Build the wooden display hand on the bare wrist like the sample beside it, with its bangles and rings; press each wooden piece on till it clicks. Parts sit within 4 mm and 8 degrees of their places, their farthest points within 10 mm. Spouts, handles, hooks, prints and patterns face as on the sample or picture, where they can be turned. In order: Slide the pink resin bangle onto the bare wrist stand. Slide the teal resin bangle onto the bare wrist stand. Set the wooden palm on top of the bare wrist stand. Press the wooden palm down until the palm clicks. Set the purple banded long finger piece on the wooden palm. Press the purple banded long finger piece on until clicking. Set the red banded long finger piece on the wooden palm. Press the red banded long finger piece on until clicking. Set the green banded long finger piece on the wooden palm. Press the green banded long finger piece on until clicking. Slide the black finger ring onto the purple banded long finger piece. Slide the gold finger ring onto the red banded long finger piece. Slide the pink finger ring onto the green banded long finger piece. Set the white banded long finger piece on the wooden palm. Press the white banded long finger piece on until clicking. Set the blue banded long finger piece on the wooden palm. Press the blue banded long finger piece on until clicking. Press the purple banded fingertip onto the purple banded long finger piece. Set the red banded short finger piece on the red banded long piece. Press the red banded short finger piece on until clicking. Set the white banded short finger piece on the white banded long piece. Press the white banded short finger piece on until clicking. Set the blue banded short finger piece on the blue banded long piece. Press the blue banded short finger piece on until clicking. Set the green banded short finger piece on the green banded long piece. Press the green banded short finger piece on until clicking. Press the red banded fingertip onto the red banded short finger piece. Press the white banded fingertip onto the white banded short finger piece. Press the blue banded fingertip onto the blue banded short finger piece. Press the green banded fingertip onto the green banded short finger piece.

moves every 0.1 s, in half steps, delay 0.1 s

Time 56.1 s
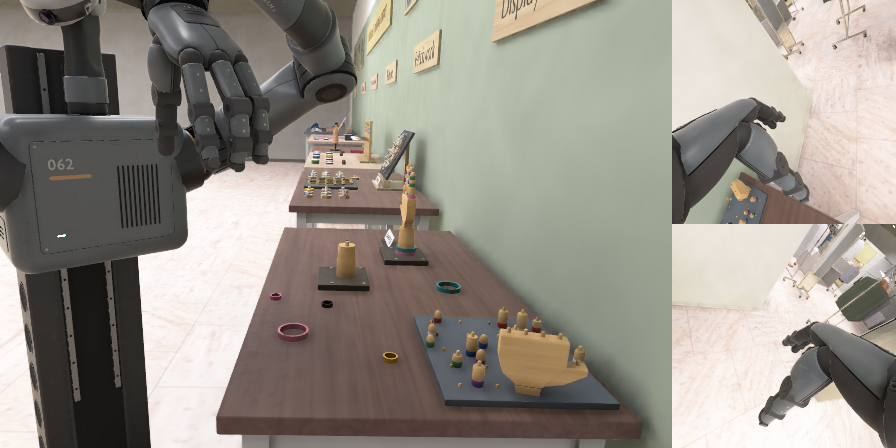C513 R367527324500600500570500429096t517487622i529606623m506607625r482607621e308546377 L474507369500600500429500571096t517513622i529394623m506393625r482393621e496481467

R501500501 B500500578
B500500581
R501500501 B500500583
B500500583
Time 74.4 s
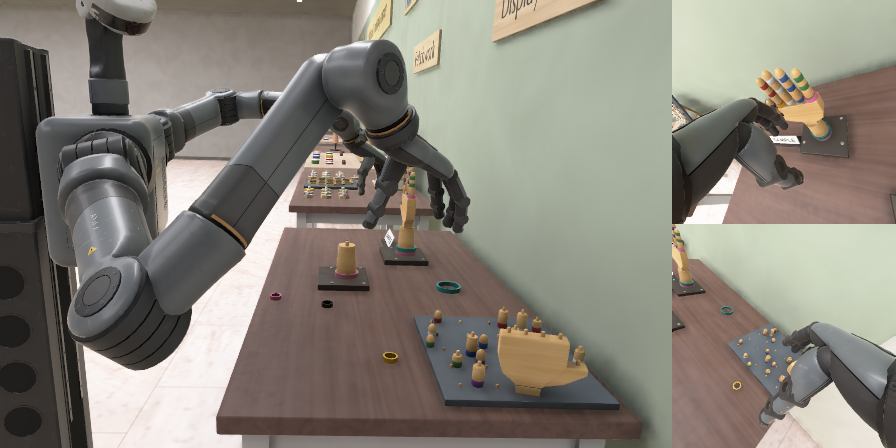C513 R529534424490596525592499540096t517487622i529606623m506607625r482607621e454547366 L528551587500600500420500440067t517496623i527412624m506412625r484412621e422498597

R528504618510490507500e562484535
R522504621507490507500e561478537
R518504622506490505500e558474537
R512504623503492506500e557466539
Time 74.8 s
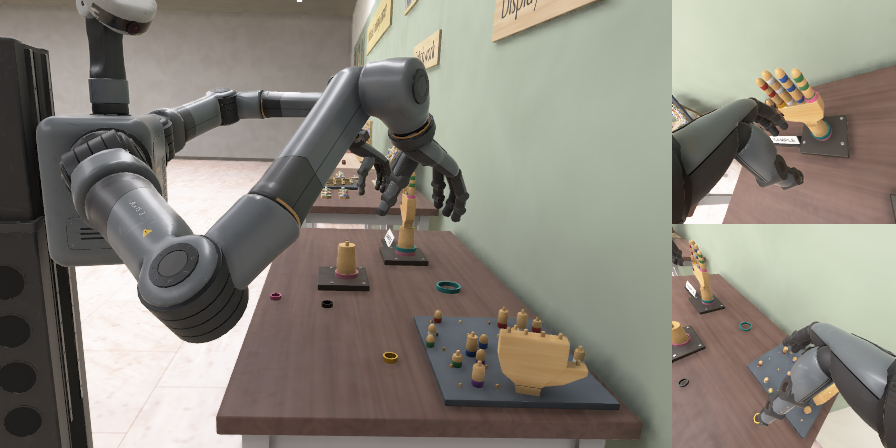C513 R534534450482594529588502547096t517487622i529606623m506607625r482607621e467542374 L528551587500600500420500440067t517496623i527412624m506412625r484412621e422498597

R507506617500494506500e554464542
R502508613499494504500e548456539
R500512606496496504500e546454542
R499514596494498503500e538450538
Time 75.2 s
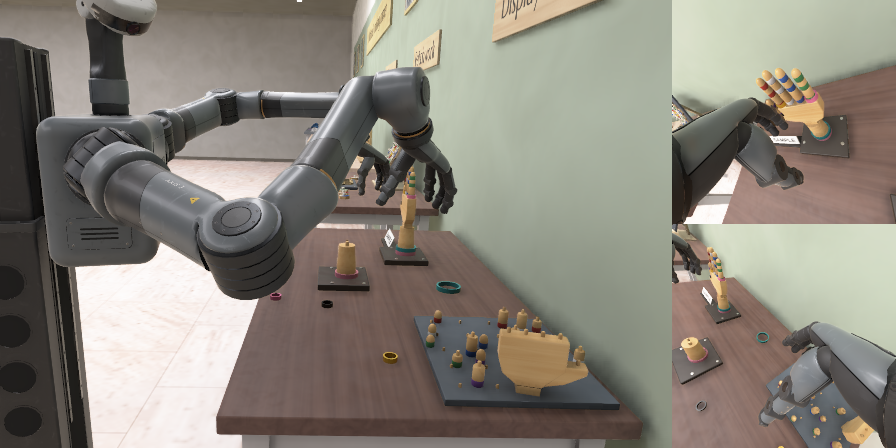C513 R534536475477594525586508551096t517487622i529606623m506607625r482607621e479533384 L528551587500600500420500440067t517496623i527412624m506412625r484412621e422498597

R498516588492500500500e533444535
R499518575490502499500e530440538
R501518564491504498500e526440534
R507518552490506496500e517442532
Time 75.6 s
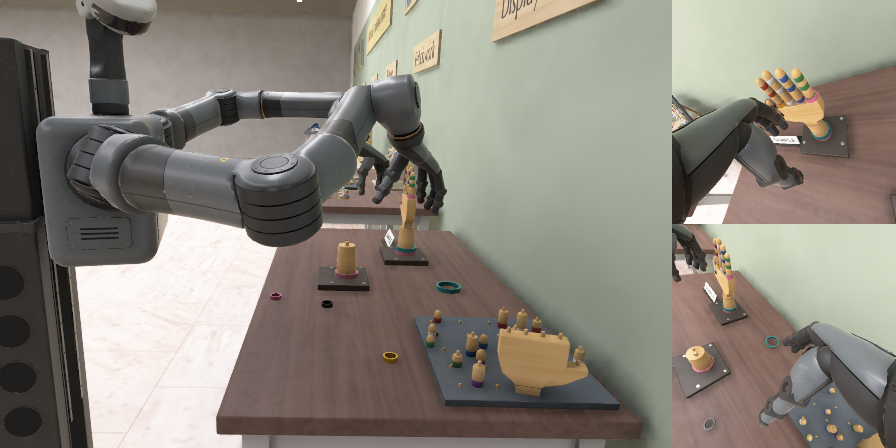C513 R534540492477596518586511550096t517487622i529606623m506607625r482607621e486520392 L528551587500600500420500440067t517496623i527412624m506412625r484412621e422498597

R510518539488508495500e513438531
R514514529488510492500e510442531
R519510520490510491500e504442525
R523508510490510491500e500440524
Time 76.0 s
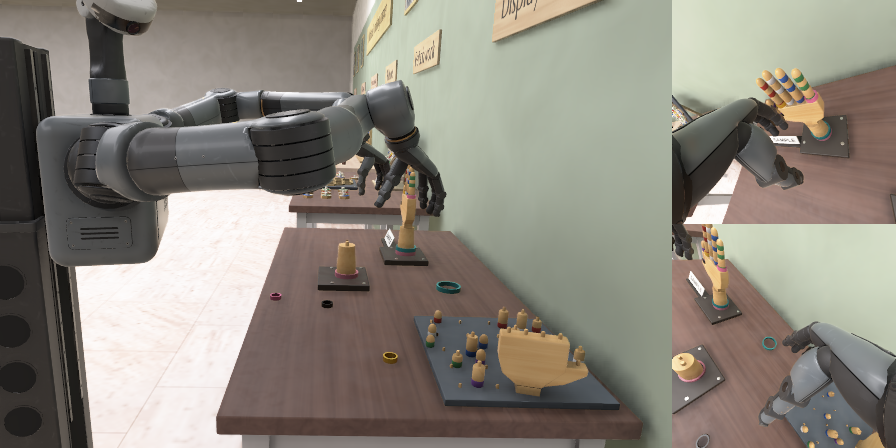C513 R537544499483598511590511543096t517487622i529606623m506607625r482607621e488507399 L528551587500600499420500440067t517496623i527412624m506412625r484412621e422498597

R527506500490512491500e497446521
R527502495491512489500e494452516
R527498492493512490500e494456516
R528494487494512492500e492460515
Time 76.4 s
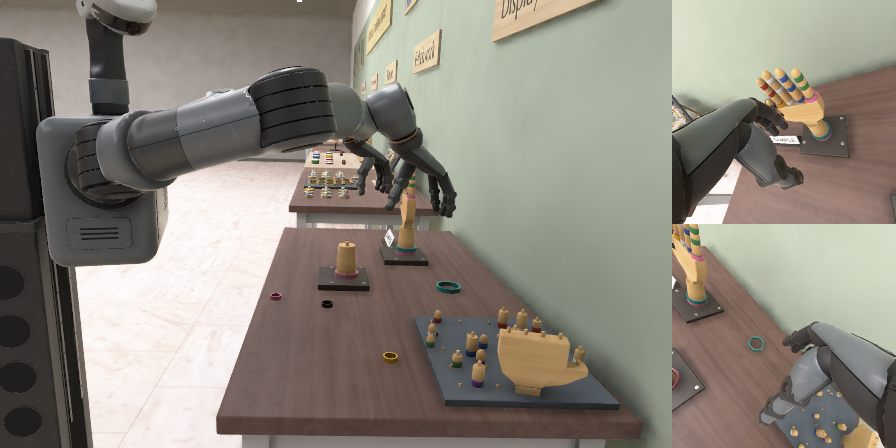C513 R544545498490599505594507534096t517487622i529606623m506607625r482607621e487495403 L528551587500600499420500440067t517496623i527412624m506412625r484412621e422498597

R526492486495510490500e491462513
R523492486495508490500e491468510
R522490485494508492500e492474509
R518490486495506493500e493478507
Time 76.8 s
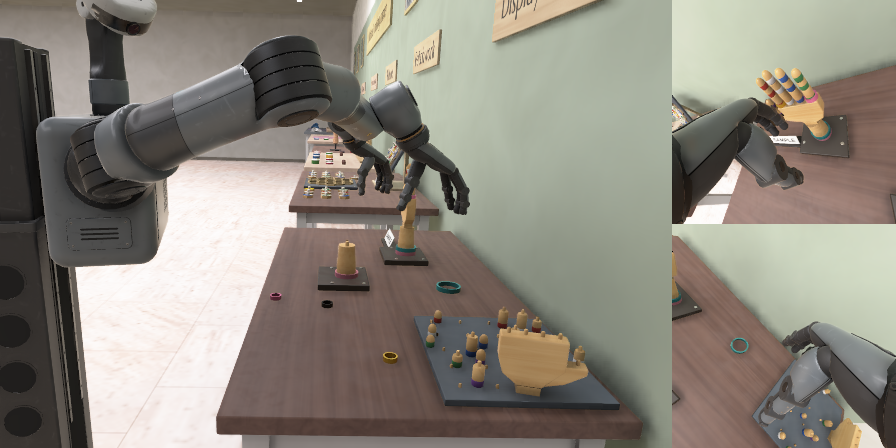C513 R550543495497600501596503527096t517487622i529606623m506607625r482607621e485488406 L528551587500600499420500440067t517496623i527412624m506412625r484412621e422498597

R514492491498506496500e493482505
R510494493500504497500e497490503
R504498496e499494501
R503500497499500499500
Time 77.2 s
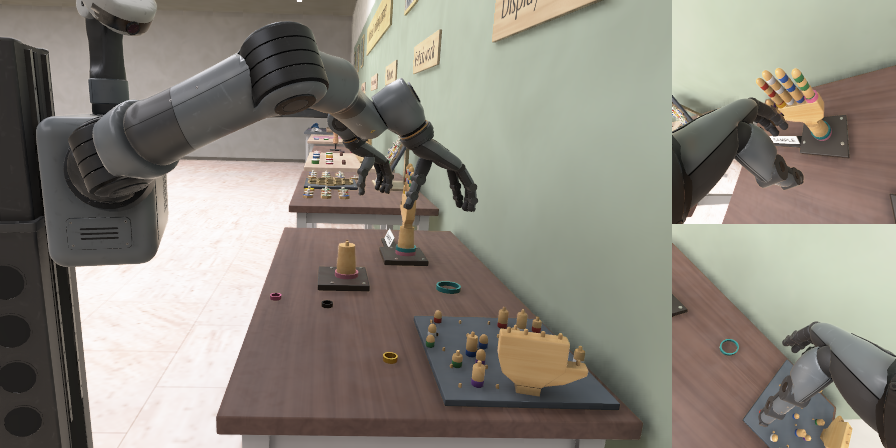C513 R552542494499600500597500524096t517487622i529606623m506607625r482607621e484486406 L528551587500600499420500440067t517496623i527412624m506412625r484412621e422498597

R500500500
hold
hold
R505512510t500503501i500497501m500497500r500497500
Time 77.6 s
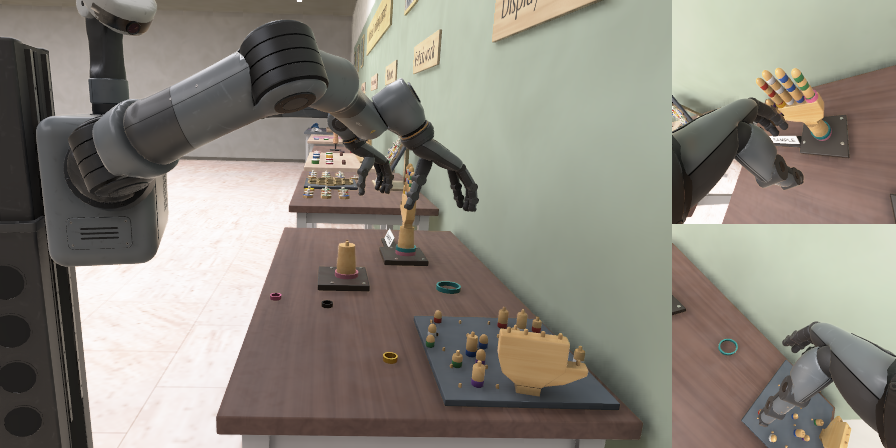C513 R552542494500600500597500524096t517487622i529606623m506607625r482607621e484485407 L528551587500600499420500440067t517496623i527412624m506412625r484412621e422498597

R511528521500498500500t500508502i499492501m500491500r501491500
R518546533501496499500t500511502i499489501m500488500r501488500
R523560543501494499500t500511501i499488500m500488500r501489500
R528570550501494499500t500505500i500496500m500495500r500495500
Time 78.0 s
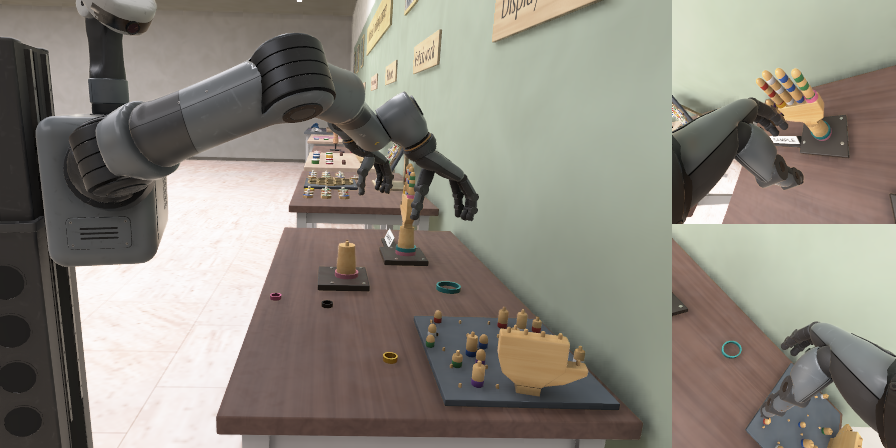C513 R556551501500600500596500527081t517498624i528594625m506596625r483595621e488490413 L528551587500600500420500440067t517496623i527412624m506412625r484412621e422498597

R528576553500492497500t500503499i500496500m500495500r500496500e522540558
R528578555500490497500t500503500r500497500e520544561
R529576557501490499500t500506501i500495500e515550560
R528576555501492499500t500502500i500499500e511552565
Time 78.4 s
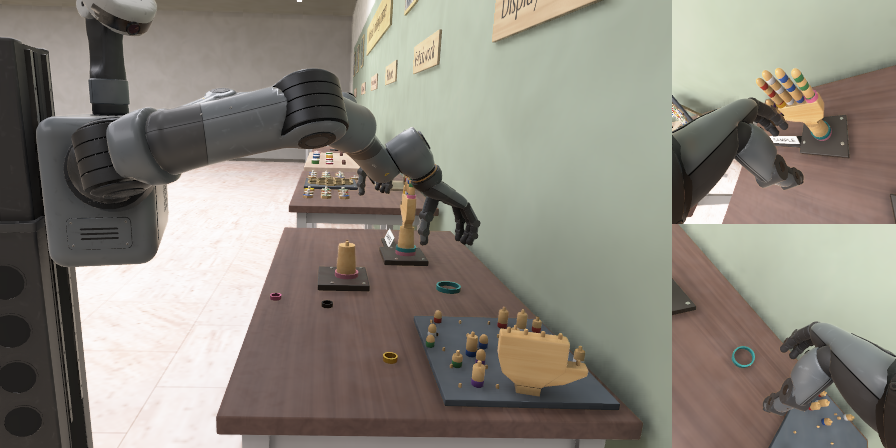C513 R562568513501600500594499534072t517502624i528590625m506591625r483591621e492500427 L528551587500600500420500440067t517496623i527412624m506412625r484412621e422498597

R528576555501492499500t500507500i500497500m500498500
R528572553501492496500t500498499i500501500m500499500
R526566548501494496500t500498500m500501500
R522552539501496499500m500501500
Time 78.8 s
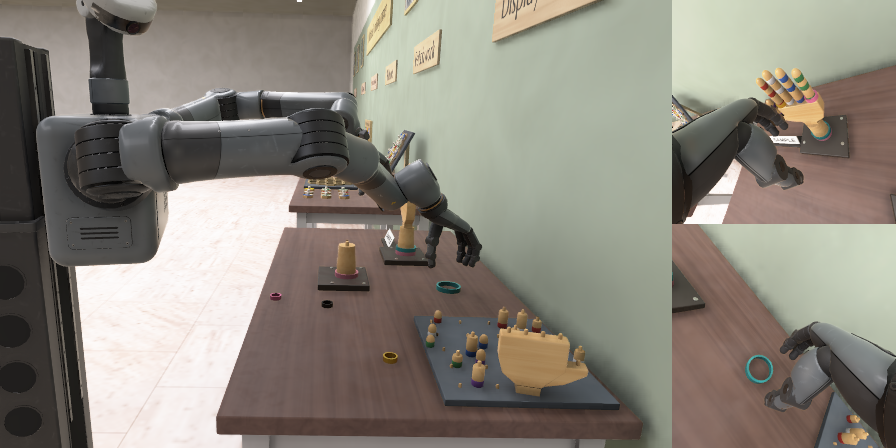C513 R568584524501600500592499539069t517504624i527589625m506590625r483591621e492514442 L528551587500600500420500440067t517496623i527412624m506412625r484412621e422498597

R517536529501496499500
R509518514
hold
R501500499
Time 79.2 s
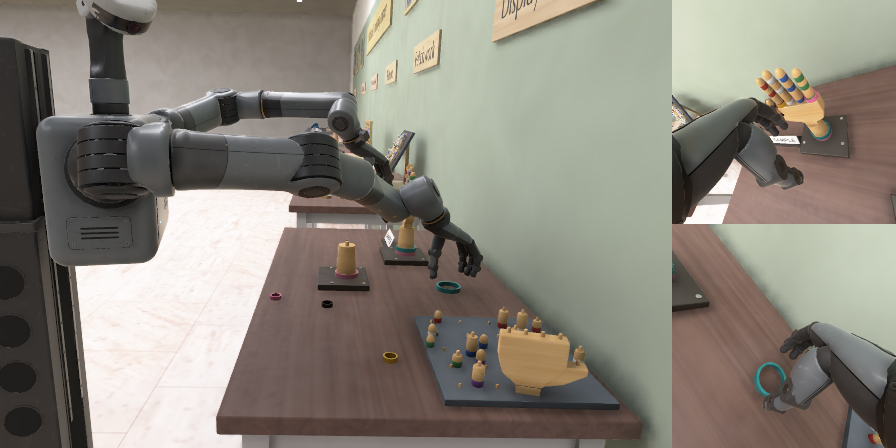C513 R570589528502600501591498541071t517503624i528590625m506591625r483591621e491520448 L528551587500600499420500440067t517496623i527412624m506412625r484412621e422498597

hold
hold
R500508500
R499516499
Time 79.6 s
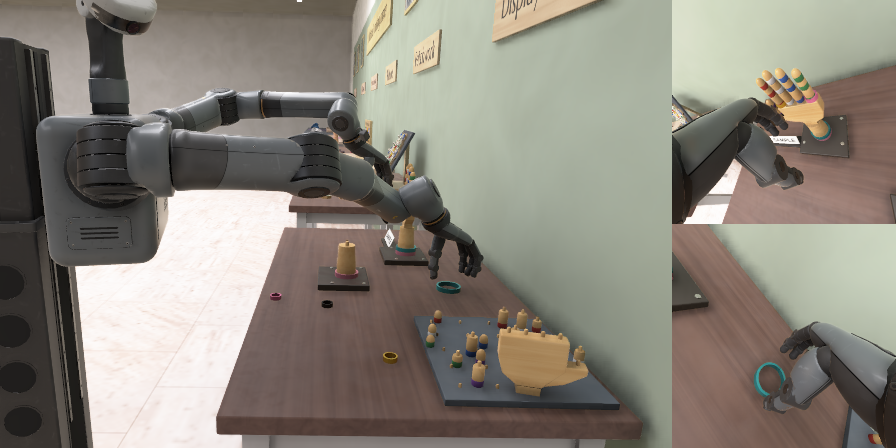C513 R570590528502600501591498541071t517503624i528590625m506591625r483591621e491520449 L528551587500600499420500440067t517496623i527412624m506412625r484412621e422498597

R499522499
R499522499t500501500i500497500m500497500r500497500
R500524500t500507500i499492500m500492500r501492500
R500524500t500510500i499488500m500488500r501488500
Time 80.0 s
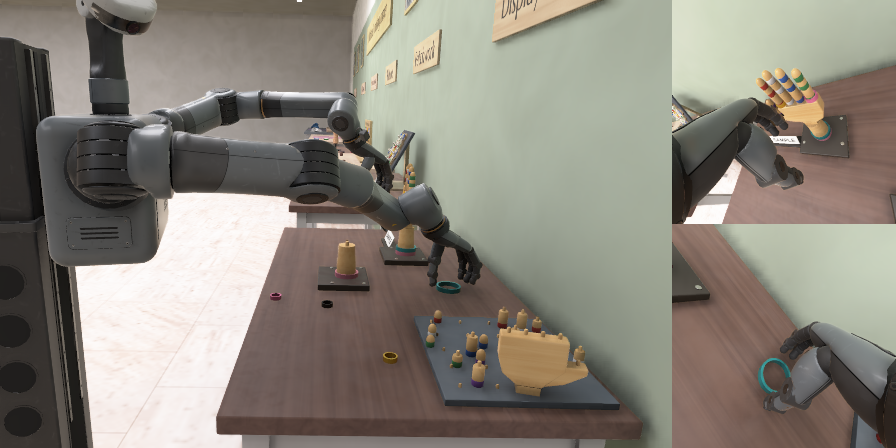C513 R570595528502600501591498540067t517504624i527587625m506588625r484588621e490523449 L528551587500600499420500440067t517496623i527412624m506412625r484412621e422498597

R500518500t500510500m500490500r501490500
R500510500t500508500m500495500r500495500
Rt500499500i500499500m500500499r500497500
R500508500t500503500i500498500m500500499r500496500
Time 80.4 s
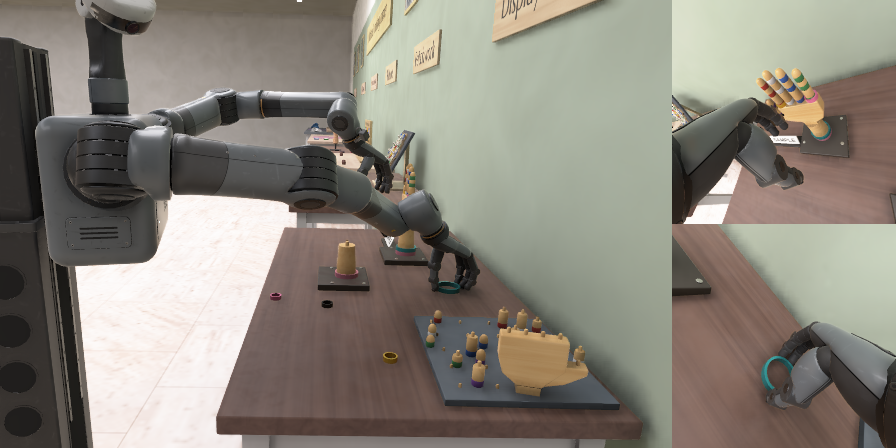C513 R570597528502600501591498541053t517510624i527579625m506580625r485578621e490525450 L528551587500600499420500440067t517496623i527412624m506412625r484412621e422498597

Rt500506499i500496499m500498499
R500510500t500509499i500495499
Rt501510499i500494499m500496500r500498500
Rt501511500r500497500
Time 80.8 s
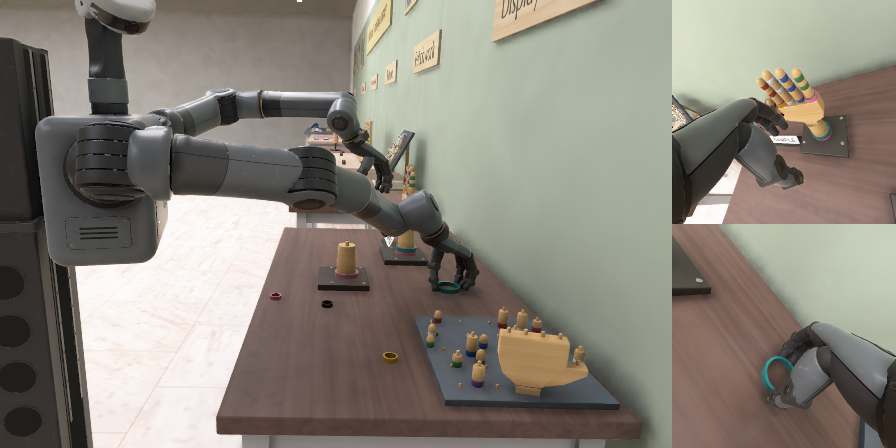C513 R570597528501600501591498540052t517510623i526578624m506579624r485575621e490525450 L528551587500600499420500440067t517496623i527412624m506412625r484412621e422498597

R501508499i500494500m500496500
Rr500498500
R500506500
R500504500r500499500
R500500500
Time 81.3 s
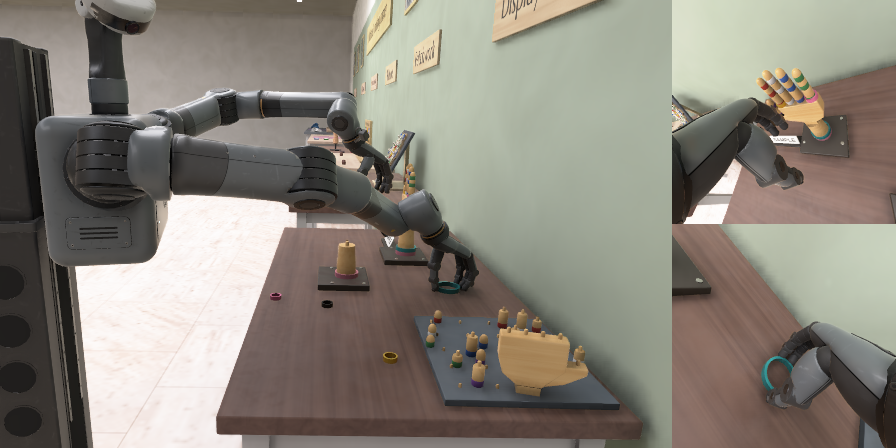C513 R570597528501600501591498540051t517510624i526578625m506578624r485572621e490525450 L528551587500600499420500440067t517496623i527412624m506412625r484412621e422498597

R500492500e503486500
R494474500
R482456502
R458448505
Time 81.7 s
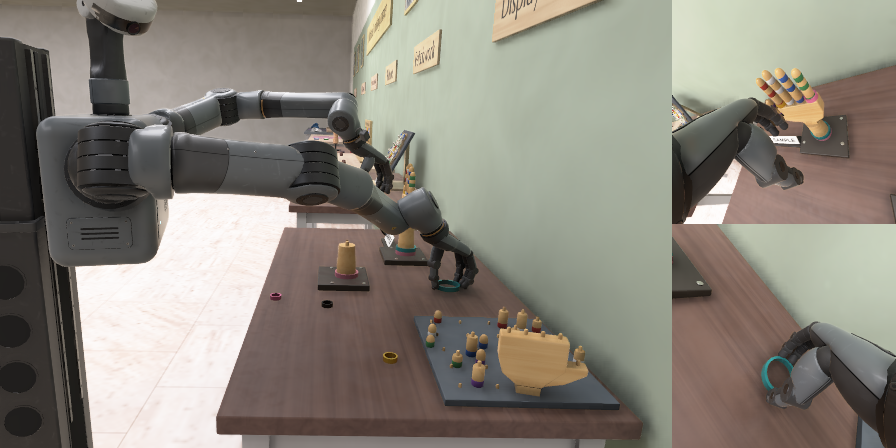C513 R569593528502600501591498540051t517511624i526578625m506578624r485571621e491520447 L528551587500600499420500440067t517496623i527412624m506412625r484412621e422498597

R435446509
R420448513
R413452515e500444470
R409454514
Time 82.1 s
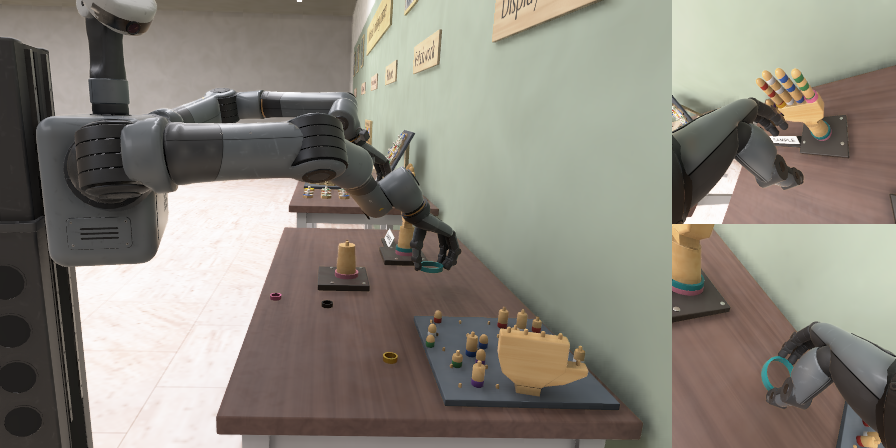C513 R554582530503600501591497540051t517511624i526578625m506578624r485571621e493508439 L528551587500600499420500440067t517496623i527412624m506412625r484412621e422498597

R406456514
R406458514
R406462514e491460495
R404464516
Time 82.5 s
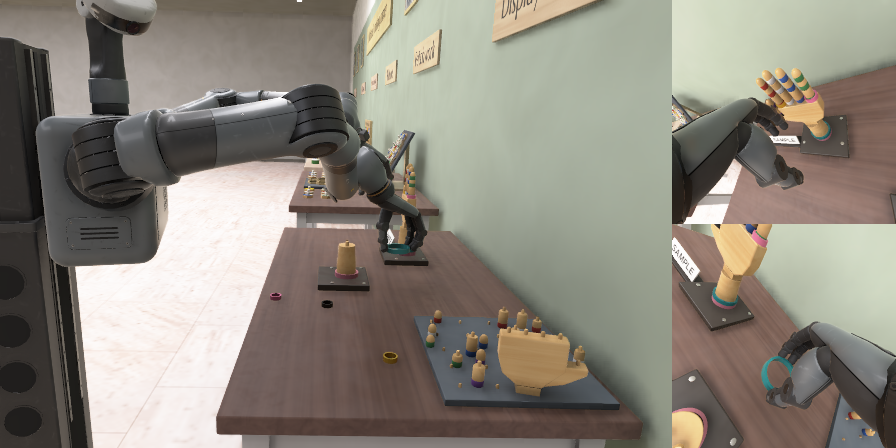C513 R534572533503600502591496540051t517511624i526578625m506578624r485571621e491499435 L528551587500600499420500440067t517496623i527412624m506412625r484412621e422498597

R403468517497500503500
R409474514
R418486512e492480512
R444502508e495490514
